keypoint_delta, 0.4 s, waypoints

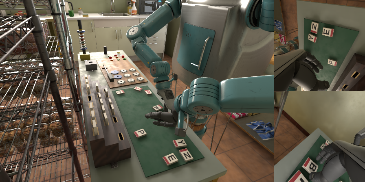R 156 468 519, 1 100 -1, 32 -1 -95, 36, tips 15 21 124, 21 73 125, 4 73 126. L 65 365 403, -79 44 44, -59 -73 -35, 35, tips 15 -21 125, 21 -72 126, 4 -72 125. Base. Camera 501, 1 53 85, 100 -3 0

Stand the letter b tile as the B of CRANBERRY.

R500517500498500504501499495t500500500i500500500m501499501 L499499500503504501498497498t500500500i500501500m500499501 B500500500
